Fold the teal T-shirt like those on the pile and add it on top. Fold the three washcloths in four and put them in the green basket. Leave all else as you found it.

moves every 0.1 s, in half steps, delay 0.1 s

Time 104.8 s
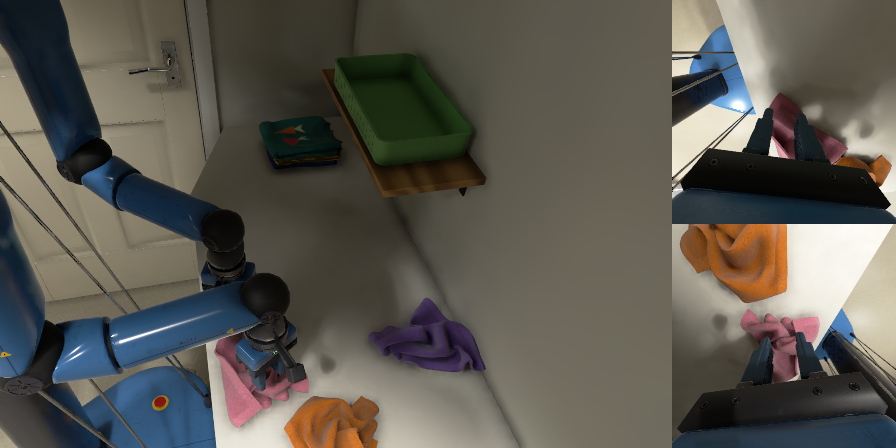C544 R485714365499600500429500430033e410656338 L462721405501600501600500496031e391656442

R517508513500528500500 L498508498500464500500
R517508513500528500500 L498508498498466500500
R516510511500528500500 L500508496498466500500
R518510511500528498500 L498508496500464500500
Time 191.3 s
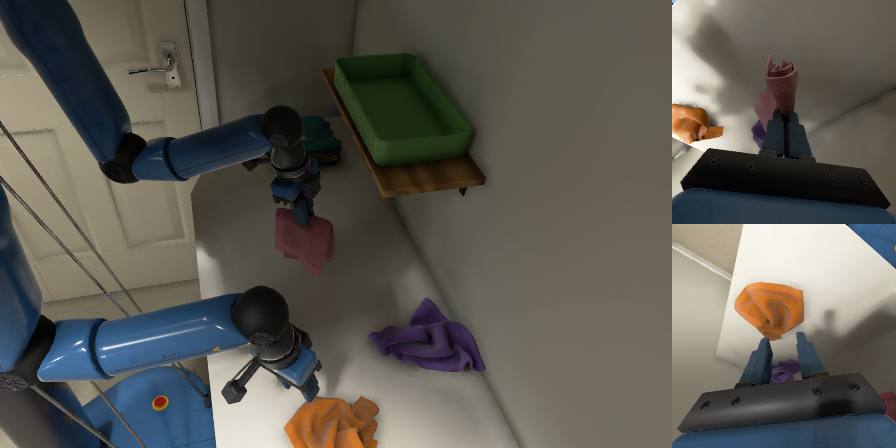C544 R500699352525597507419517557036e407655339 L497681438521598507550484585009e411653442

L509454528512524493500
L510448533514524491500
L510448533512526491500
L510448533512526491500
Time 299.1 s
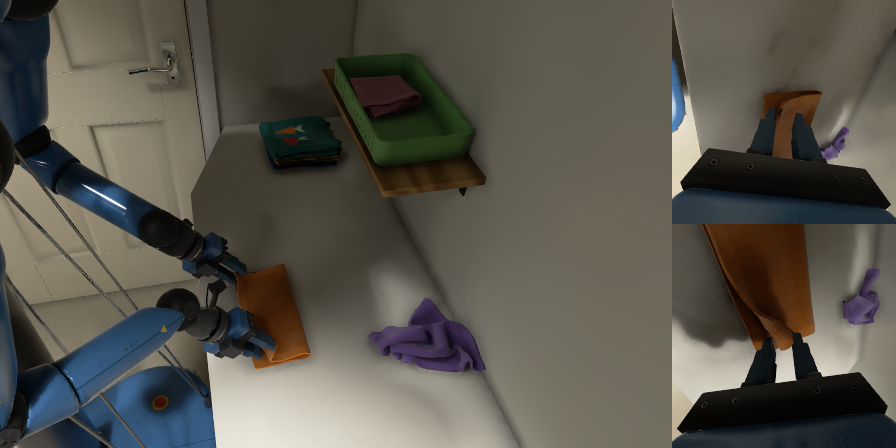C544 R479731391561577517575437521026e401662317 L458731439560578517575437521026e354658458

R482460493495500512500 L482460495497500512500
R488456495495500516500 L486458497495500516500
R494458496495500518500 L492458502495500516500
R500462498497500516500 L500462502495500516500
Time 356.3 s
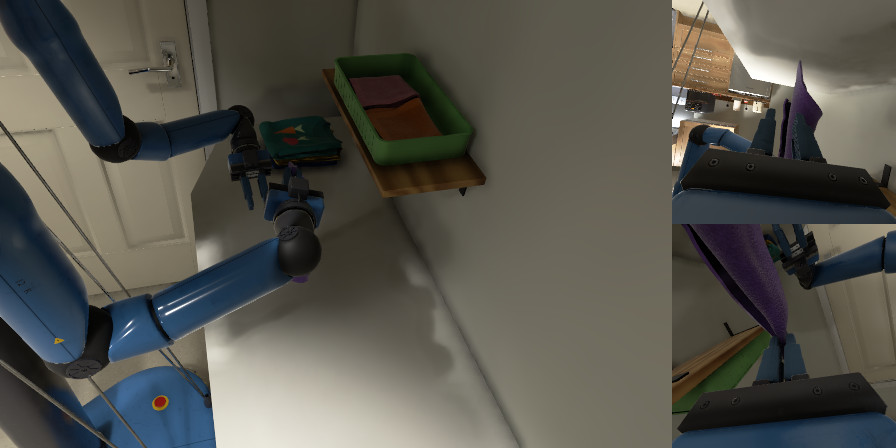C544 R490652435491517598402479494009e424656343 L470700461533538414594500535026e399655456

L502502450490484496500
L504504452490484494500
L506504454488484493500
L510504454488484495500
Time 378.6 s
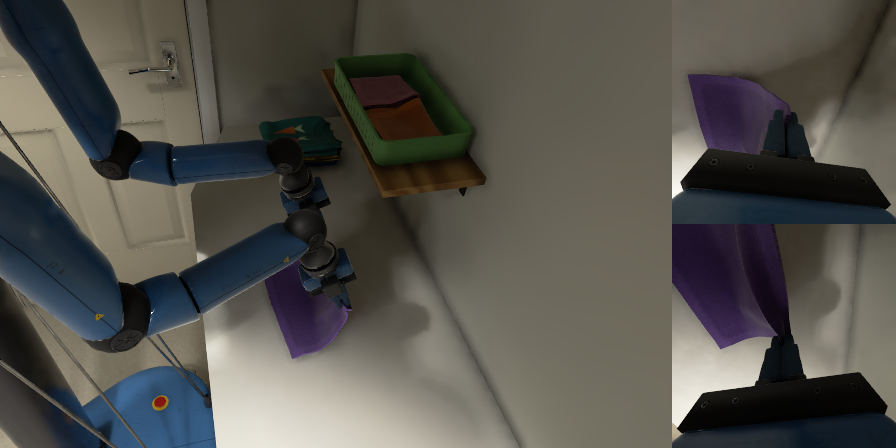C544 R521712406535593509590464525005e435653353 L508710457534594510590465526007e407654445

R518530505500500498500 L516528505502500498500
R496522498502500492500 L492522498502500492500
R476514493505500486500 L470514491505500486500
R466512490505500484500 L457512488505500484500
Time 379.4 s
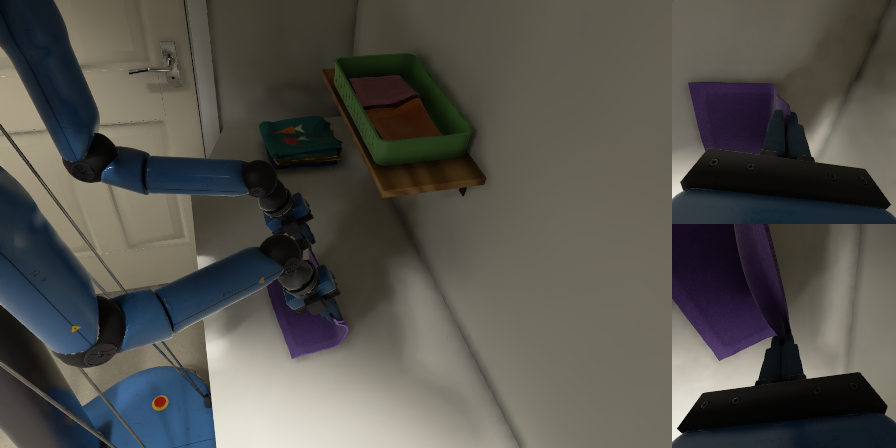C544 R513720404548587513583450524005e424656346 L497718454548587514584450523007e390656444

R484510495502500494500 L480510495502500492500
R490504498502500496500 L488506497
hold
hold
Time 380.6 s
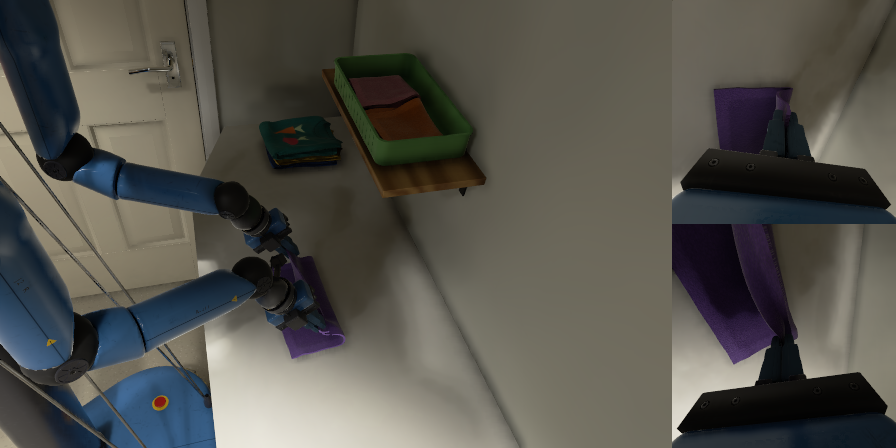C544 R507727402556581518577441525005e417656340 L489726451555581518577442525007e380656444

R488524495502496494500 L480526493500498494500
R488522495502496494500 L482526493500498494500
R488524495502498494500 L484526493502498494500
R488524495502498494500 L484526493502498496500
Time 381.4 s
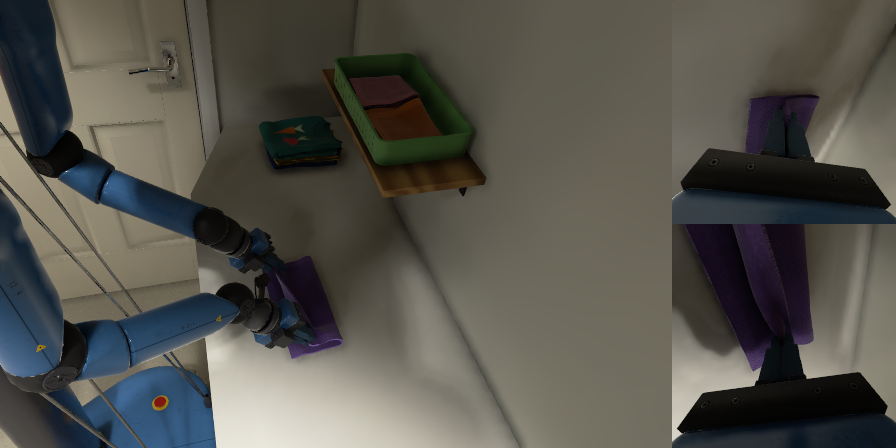C544 R502737400561577521572436526005e415656338 L482736448560577521572436526007e376655445

R500502500
R500500500 L500500500
hold
R500498500500500500510 L500500500500500500507
R500500500500500500509
hold
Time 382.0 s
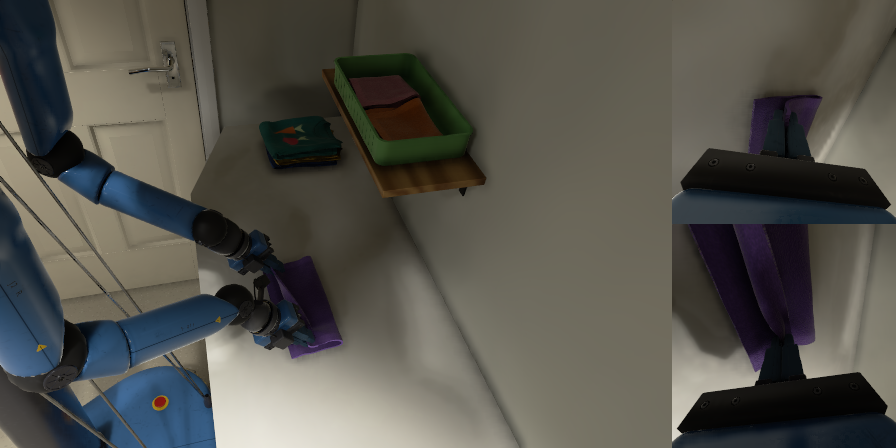C544 R502737400560577521572436526005e415656338 L482737448560577521572436526007e376655445

hold
hold
hold
R500498500500500500512 L500498500502500500512
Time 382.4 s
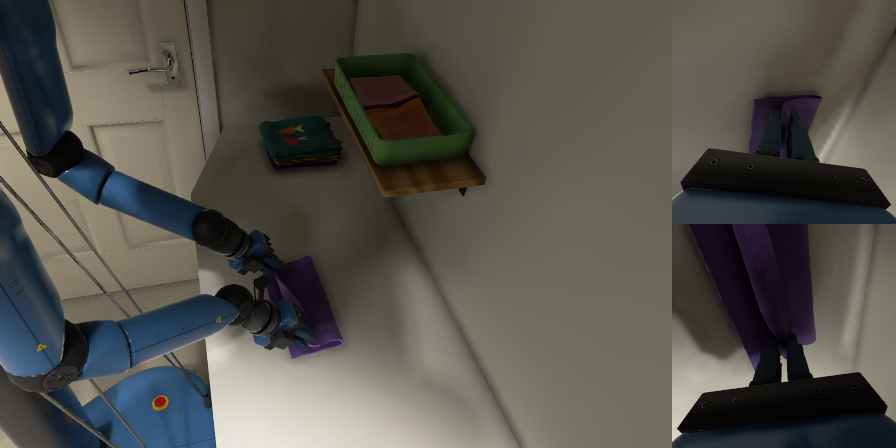C544 R502737400560577521572436526014e415656338 L482737448560577521572436526014e376655445

R498496500 L498496500
R498492498 L498494500
R498490498 L498492500
R496490500 L498492498
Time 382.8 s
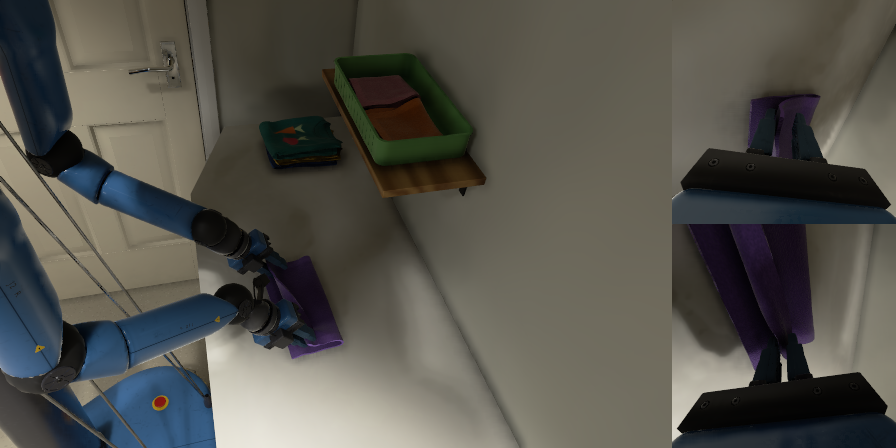C544 R502735400560577521572436526014e414656338 L482735448560577522572436526026e376655446

R496492500502500500500 L498492498
R498492500 L498492500
hold
R498498500 L498498500
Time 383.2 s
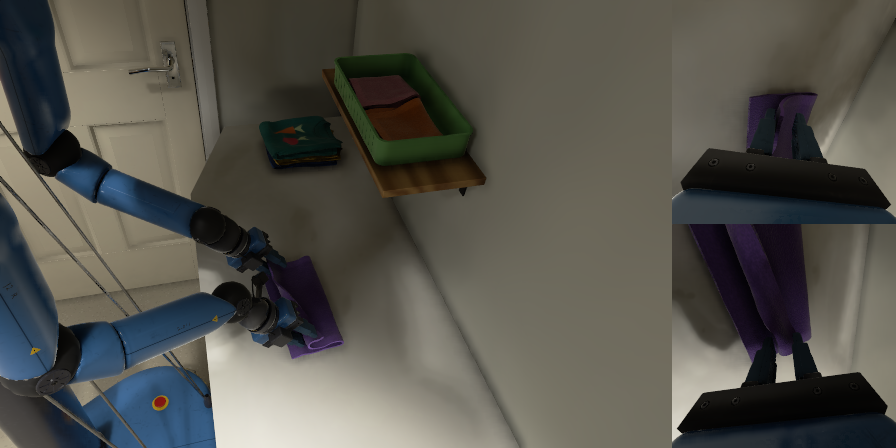C544 R501734400560577522572436526026e413656337 L482734448560577522572436525026e375655446

R492498498 L492498498
R484494495 L484496495
R476492491498500502500 L474492491500500502500
R471488489498500504500 L471488489
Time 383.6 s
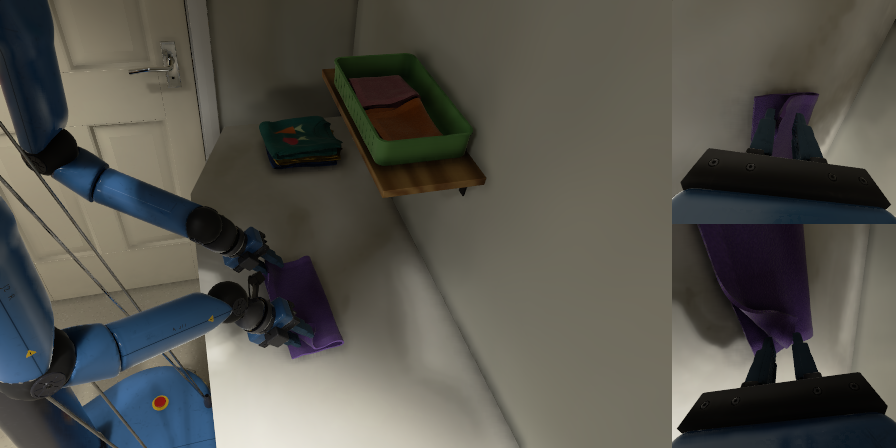C544 R497733399560577521573437526026e411656334 L478733446559577522573437526026e372655447

R469484489498500504500 L468484491498500504500
R470480491498500506500 L472480491498500506500
R476476493498500508500 L478476493498500508500
R480472493498500508500 L484472495498500510500
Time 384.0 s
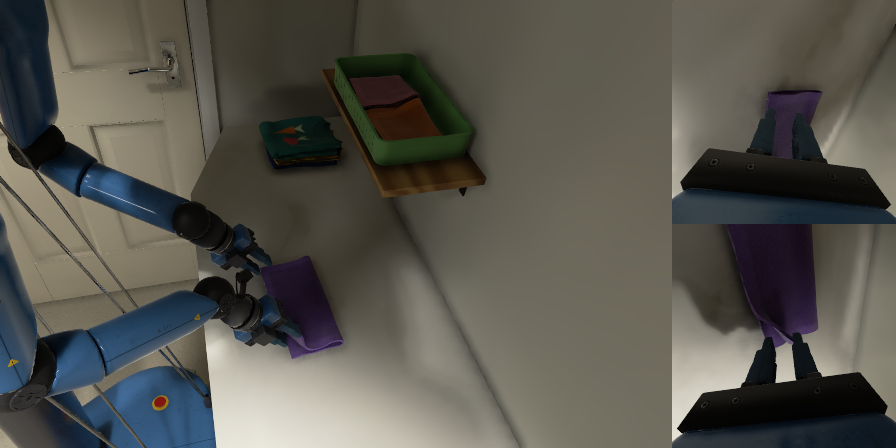C544 R492728397556580520575440527026e407655330 L472729444557580521575440526026e366653449

R484470493498502510500 L486470495496502510500
R486468495498502510500 L488468495496502508500
R486468493496500508500 L488468497498500508500
R486470493496500508500 L488470497498500510500
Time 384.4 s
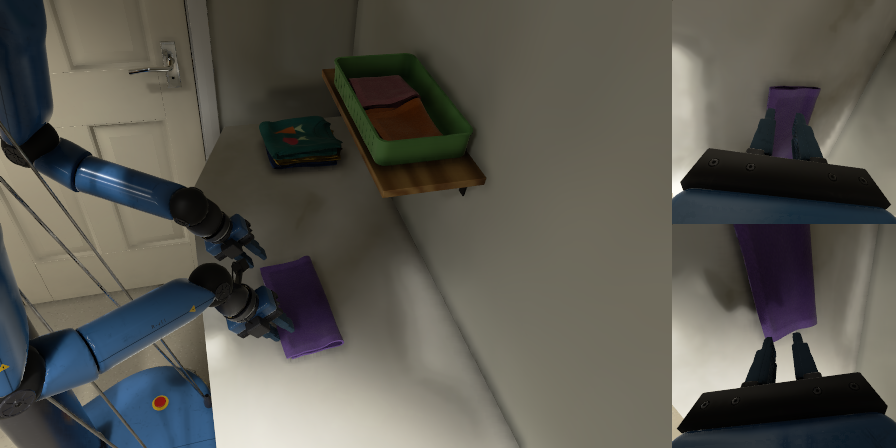C544 R488721395550585518580447528026e405654328 L469721444550585518580447527026e363653449

R488476495498502508500 L490474498498502508500
R492482498500502506500 L494482500
R496490500 L498490500500500502500
hold
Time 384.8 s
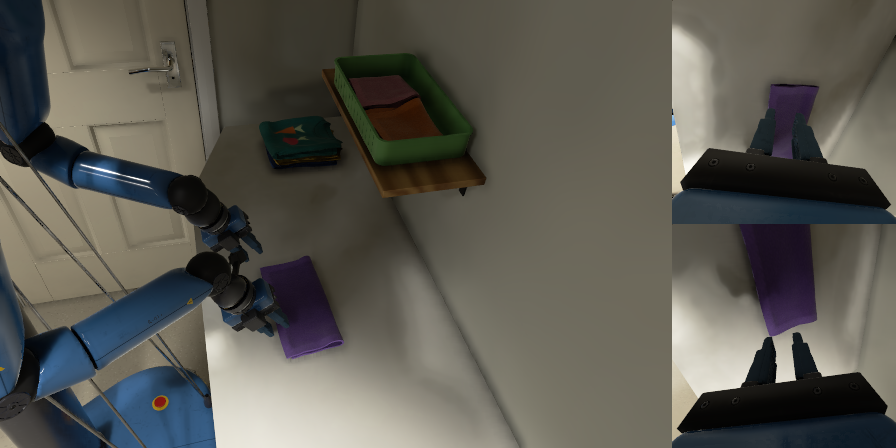C544 R486717395547587517582450527026e405654327 L468718443548586517582450527026e363652449

hold
R502500500
R502500500498498500503
R502498504496494502500 L502498506498500498500
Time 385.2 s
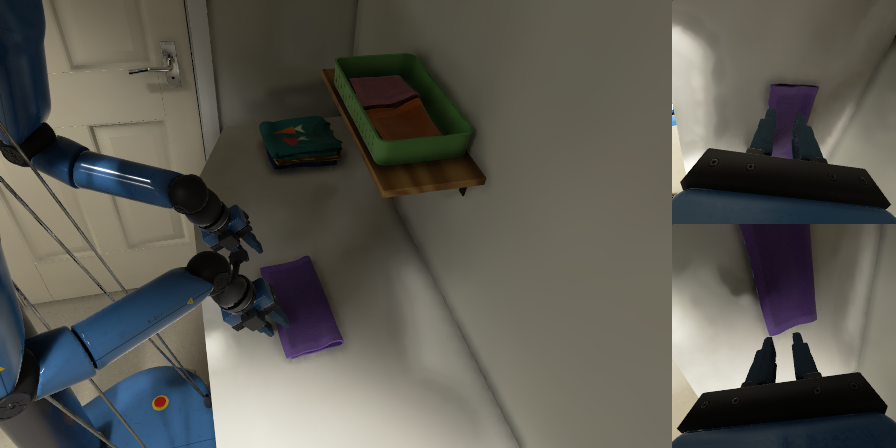C544 R486718395547587516582450528026e405654327 L468717443548586517582450527026e363652449

R504498508494488502508 L501494512496502498500
R505498514490480504500 L503490516492502496500
R505498518486474505505 L505488520490502494500
R507498520484472505500 L505488524492504494500
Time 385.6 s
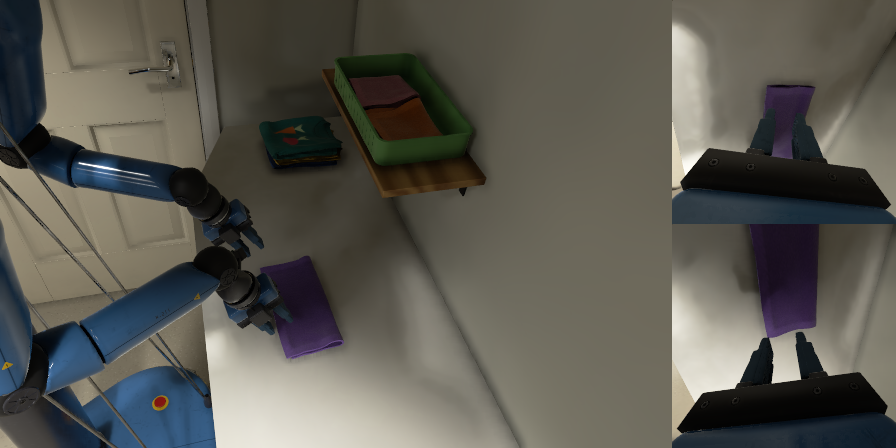C544 R488717397543589516578455543039e408655331 L469716447551586511581448529026e360652446

R505500518484472505505 L505486524492504494500
R507498518484472505500 L503486524490504494500
R507498518484472507505 L503486524490504494500
R505500518484472507500 L505486522490504494500
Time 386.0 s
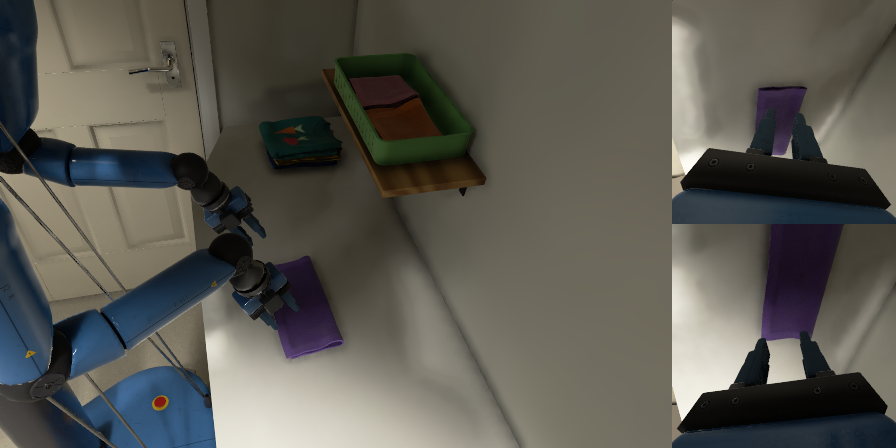C544 R489717402534593513566467567049e413656336 L470712453555583503579446530026e359651440

R507500518486472505503 L505488522490502494500
R507500520486472505500 L505490522492502494500
R505502522488472505500 L503490520492502496500
R505504524490470508500 L501490516490502498500
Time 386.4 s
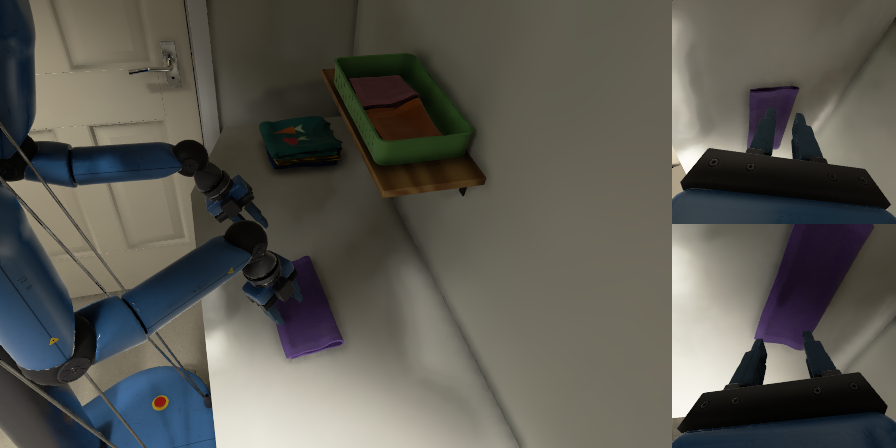C544 R490717406529595510553476581052e419656342 L470710457559581497577445532026e360652436

R507504522492470508500 L501492514490502498500
R507506522492470506500 L501492514490500498500
R505508524492470506500 L501492514490500498500
R505508526492470508500 L501492514490502498500
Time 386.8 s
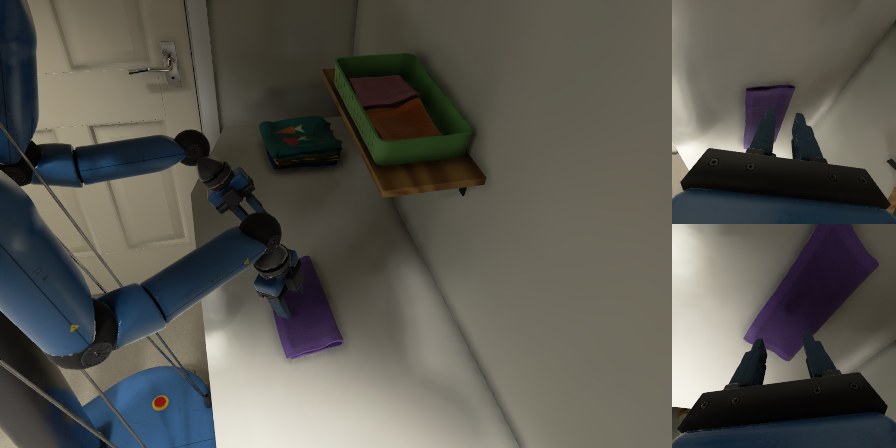C544 R492719412522597509533484593052e424655348 L471708460560579490576446536026e363652433

R505508524492468508500 L501494514490502498500
R505508524492468508500 L501494514488500497500
R505510524492470508500 L501492512488500497500
R505510524492470506500 L501492512490500498500
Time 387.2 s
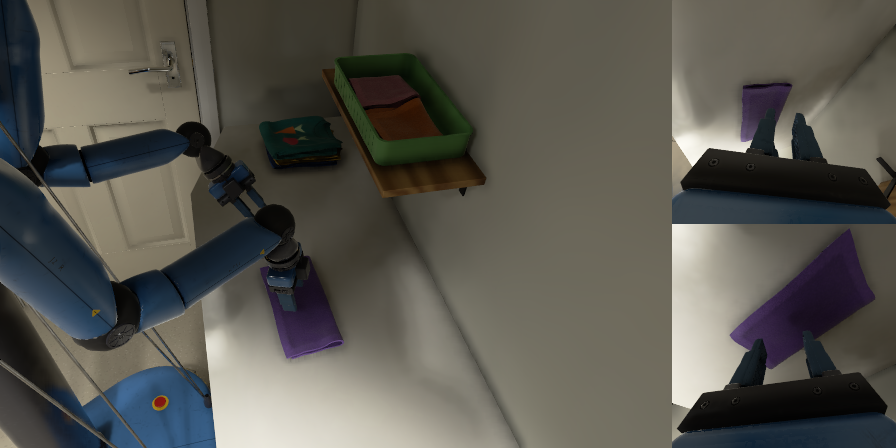C544 R493721418513599507507492599052e431654355 L471707463562576482576448540026e367653431

R505510522492470506500 L499494512490500500500
R505510520492470508500 L500494510490502500500
R505512518494470508500 L502494510490502498500
R505518520494472506500 L501494512490502498500
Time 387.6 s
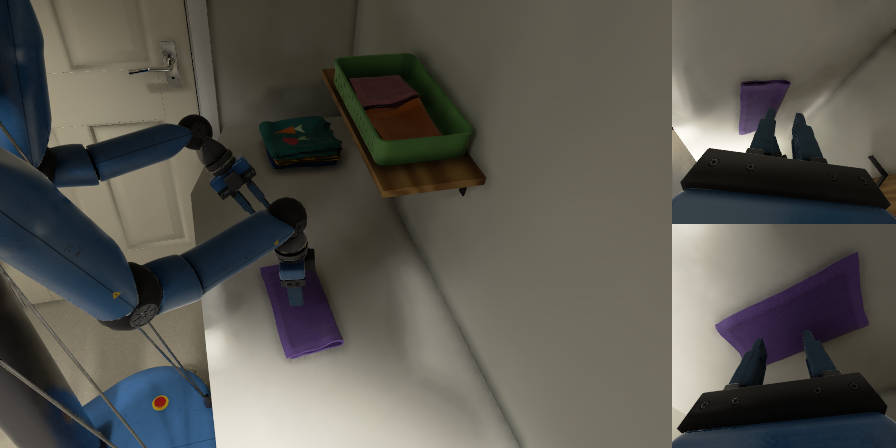C544 R494724422507600503484498599052e437651362 L471705466563574475575451543026e371654432

R505526520494474506500 L501492514490502500500
R505542520496478508500 L503492516488504499500
R505554518498484508500 L503492516488506499500
R503546512498490504500 L501494514492506500500
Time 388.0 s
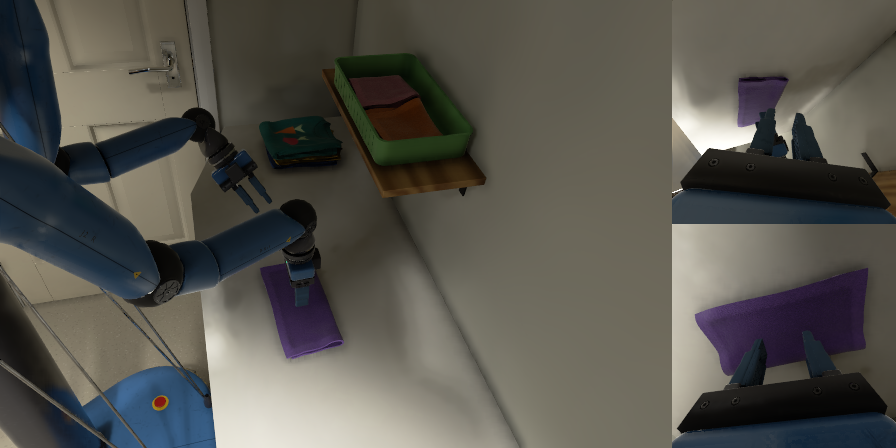C544 R495733426501600500471500596052e444646370 L472704469562571468576453545026e377655434

R502532508498492502500 L502496508494504500500
R500516504 L500498502
hold
hold
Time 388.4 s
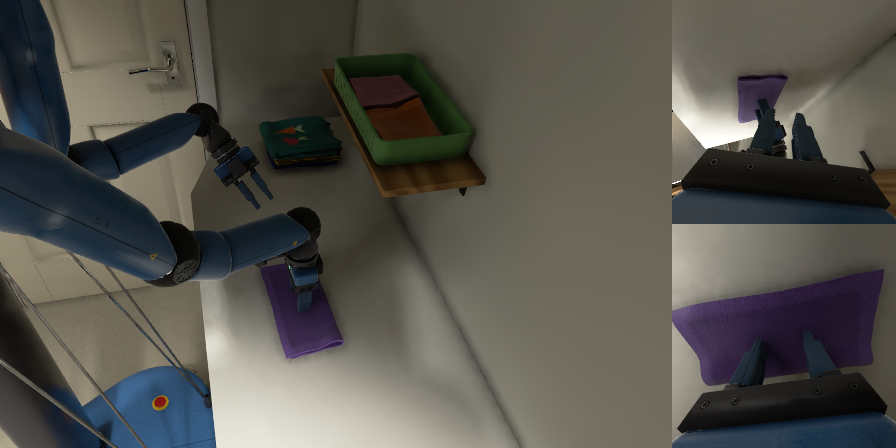C544 R496737427501600499467501594052e447644374 L472704470562570465577455545026e378655435

hold
hold
R500504500
R500506500
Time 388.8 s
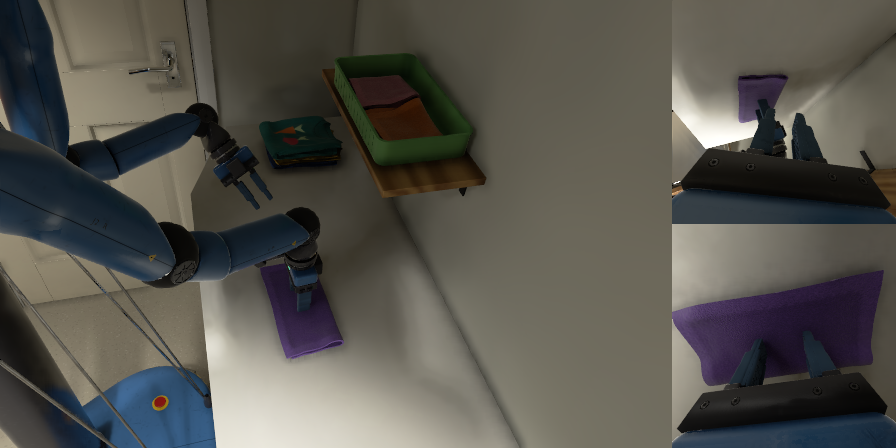C544 R495738427501600499467501594052e447644374 L472703470562570465577455545026e378655435

R500504500
R500504500500500500494
hold
hold
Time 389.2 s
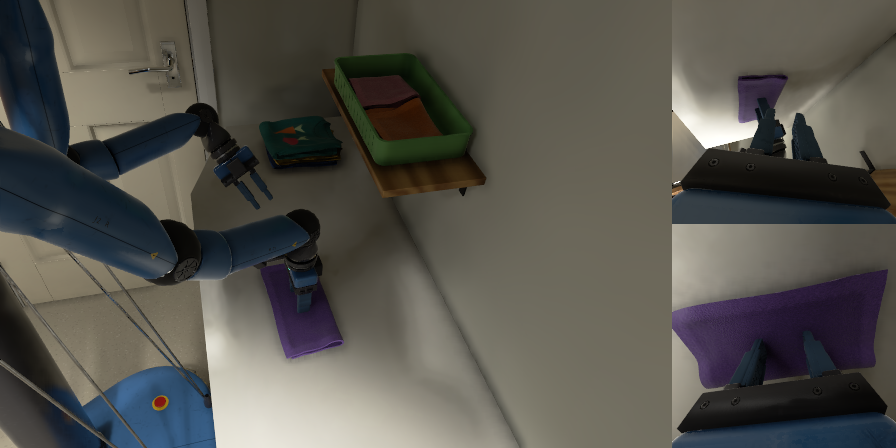C544 R496739427501600499467501594046e448643375 L472703470562570465577455545026e378655435

R500502498
R500504498
R500504500
R498504500
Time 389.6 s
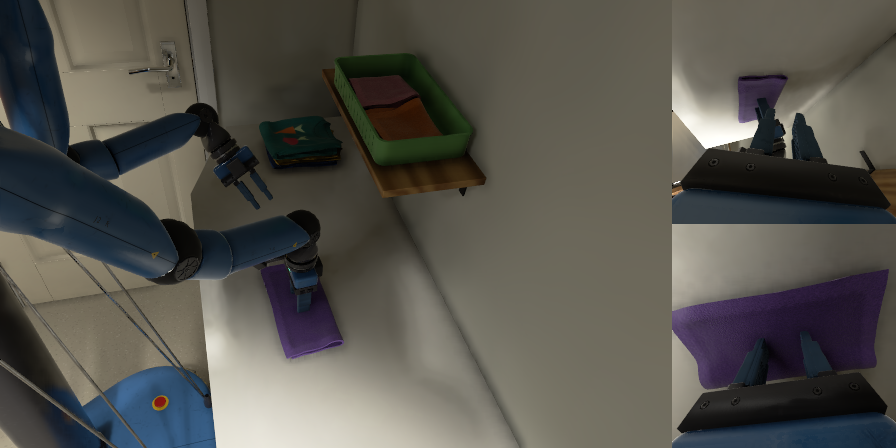C544 R496739427501600499467501594046e448643375 L472703470562570465577455545026e378655435

R500506500
hold
hold
hold
hold
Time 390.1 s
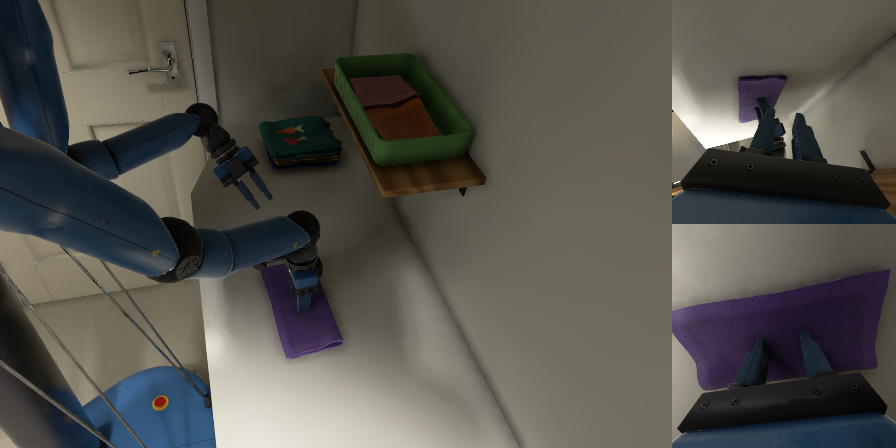C544 R496740427501600499467501594046e448643375 L472703470562570465577454545026e378655435

hold
R498506500
hold
hold
R500504498
hold
hold
R498506498
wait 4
